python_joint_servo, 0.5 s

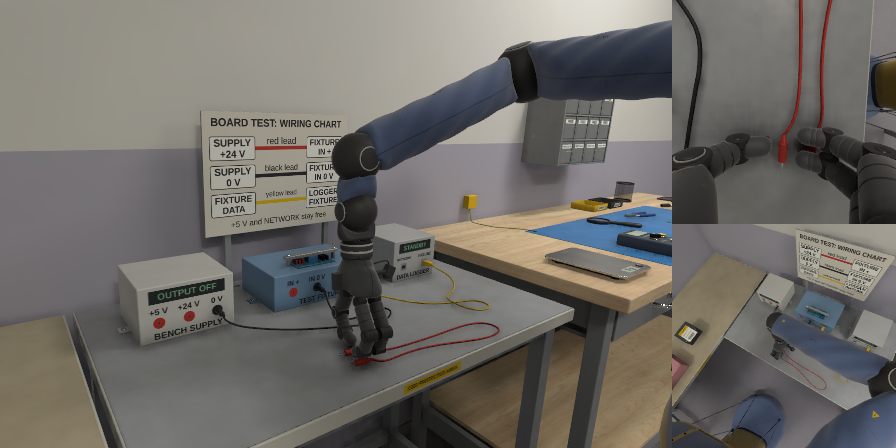R joints 94 32 -116 109 -66 2 4, 660 -123 9, -10 4 -99, -95 31 11, 28, tips 0 -26 158, 15 24 160, -15 25 160. Torso joints 765. Base. Camera 146 471 437, 68 -69 -23, -71 -70 3
arm.servo_j([1.645, 0.557, -2.021, 1.904, -1.152, 0.030, 0.063])
arm.gripper.move(0.028)
arm.move_thumb(0.000, -0.026, 0.158)
arm.move_index(0.015, 0.024, 0.160)
arm.move_middle(-0.015, 0.025, 0.160)
torso.move(0.765)
base.move(0.000, 0.000, 0.000)

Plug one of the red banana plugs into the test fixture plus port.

arm.servo_j([1.641, 0.557, -2.021, 1.902, -1.148, 0.023, 0.062])
arm.gripper.move(0.021)
arm.move_thumb(0.000, -0.020, 0.158)
arm.move_index(0.015, 0.019, 0.160)
arm.move_middle(-0.015, 0.020, 0.160)
